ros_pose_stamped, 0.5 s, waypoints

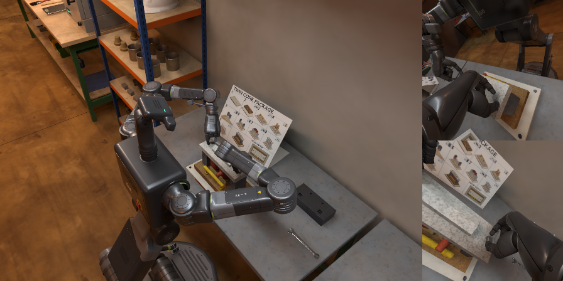R 375 -73 1055, 0 -1 -100, 100 10 0, 7, tips 16 31 123, 16 62 124, 7 45 63, -10 43 56, -22 42 51. L 365 164 1055, 0 0 -100, 56 83 0, 8, tips 14 -31 124, 16 -64 125, 7 -45 64, -10 -42 57, -22 -41 52. Base. Camera -286 -828 2185, 40 60 -69, 83 -56 0
right_pose: {position: {x: 0.3753, y: -0.0729, z: 1.0550}, orientation: {x: 0.671, y: 0.741, z: -0.005, w: 0.002}}
right_gripper: {position: 0.0073}
right_thumb: {thumb_x: 0.0155, thumb_y: 0.0311, thumb_z: 0.1235}
right_index: {index_x: 0.0157, index_y: 0.0616, index_z: 0.1242}
right_middle: {middle_x: 0.0069, middle_y: 0.0452, middle_z: 0.0631}
right_ring: {ring_x: -0.0104, ring_y: 0.0428, ring_z: 0.0558}
right_little: {little_x: -0.0221, little_y: 0.0421, little_z: 0.0512}
left_pose: {position: {x: 0.3651, y: 0.1644, z: 1.0553}, orientation: {x: -0.295, y: -0.955, z: -0.002, w: 0.000}}
left_gripper: {position: 0.0083}
left_thumb: {thumb_x: 0.0138, thumb_y: -0.0312, thumb_z: 0.1238}
left_index: {index_x: 0.0162, index_y: -0.0642, index_z: 0.1247}
left_middle: {middle_x: 0.0066, middle_y: -0.0446, middle_z: 0.0640}
left_ring: {ring_x: -0.0103, ring_y: -0.0422, ring_z: 0.0569}
left_little: {little_x: -0.0217, little_y: -0.0413, little_z: 0.0517}
base: {forward: 0.0000, left: 0.0000, turn_left: 0.000}

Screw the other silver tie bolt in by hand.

right_pose: {position: {x: 0.3730, y: -0.0741, z: 1.0533}, orientation: {x: 0.280, y: 0.960, z: 0.002, w: 0.002}}
right_gripper: {position: 0.0065}
right_thumb: {thumb_x: 0.0140, thumb_y: 0.0318, thumb_z: 0.1234}
right_index: {index_x: 0.0157, index_y: 0.0613, index_z: 0.1245}
right_middle: {middle_x: 0.0068, middle_y: 0.0445, middle_z: 0.0636}
right_ring: {ring_x: -0.0098, ring_y: 0.0430, ring_z: 0.0566}
right_little: {little_x: -0.0217, little_y: 0.0421, little_z: 0.0512}
left_pose: {position: {x: 0.3638, y: 0.1637, z: 1.0544}, orientation: {x: 0.155, y: -0.988, z: 0.002, w: -0.002}}
left_gripper: {position: 0.0000}
left_thumb: {thumb_x: 0.0167, thumb_y: -0.0430, thumb_z: 0.1209}
left_index: {index_x: 0.0169, index_y: -0.0556, index_z: 0.1226}
left_middle: {middle_x: 0.0067, middle_y: -0.0436, middle_z: 0.0690}
left_ring: {ring_x: -0.0102, ring_y: -0.0400, ring_z: 0.0613}
left_little: {little_x: -0.0201, little_y: -0.0389, little_z: 0.0553}
base: {forward: 0.0000, left: -0.0001, turn_left: 0.000}
